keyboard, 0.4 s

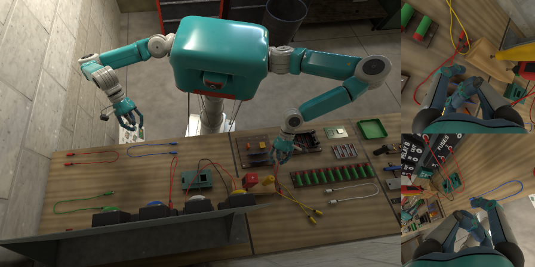R -253 751 373, 35 79 -50, -22 59 78, 0, tips 0 22 80, 15 0 123, 0 -7 98, -15 0 123. L 352 882 269, -9 80 -59, -10 -60 -80, 0, tips 0 -22 80, 15 0 123, 0 8 98, -15 0 123. Base. Camera 1860, 1 91 42, 100 -1 0

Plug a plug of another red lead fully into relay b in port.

L> d44 f49 s44 e2
